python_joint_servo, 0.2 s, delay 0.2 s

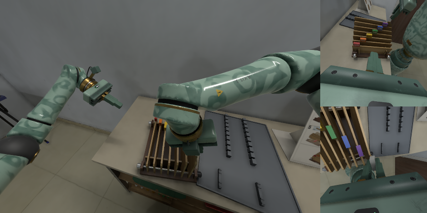R joints 114 18 -95 127 -126 132 -113, 339 -109 999, 9 -38 -92, -15 -92 37, 12. L joints 64 33 -30 74 157 -129 -24, 528 175 1009, -27 -82 -50, -95 31 1, 0. Torso joints 278. Base. Head 0 42. Camera 174 1 1320, 74 0 -67, 0 -100 0
right.servo_j([1.991, 0.316, -1.662, 2.216, -2.197, 2.301, -1.969])
right.gripper.move(0.012)
left.servo_j([1.124, 0.580, -0.531, 1.291, 2.745, -2.256, -0.418])
left.gripper.move(0.000)
torso.move(0.278)
base.move(0.000, 0.000, 0.000)
head.move(0.001, 0.734)

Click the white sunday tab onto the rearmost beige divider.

right.servo_j([1.985, 0.309, -1.664, 2.212, -2.199, 2.296, -1.967])
right.gripper.move(0.000)
head.move(0.002, 0.736)
